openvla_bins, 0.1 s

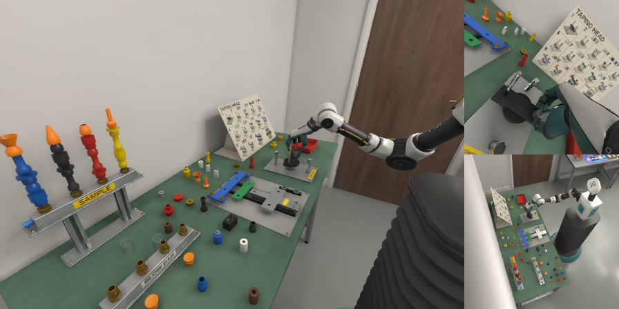R 304 -15 992, 3 89 45, -85 -22 49, 21, tips 14 29 124, 24 65 125, 7 66 125, -10 43 56, -22 42 51. Base. Camera 510, -1 -90 -44

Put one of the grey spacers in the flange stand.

128 115 122 128 128 128 86 128 128 128 128 127 128 128 127 128 128 128 127 127 128 127 128 128 128
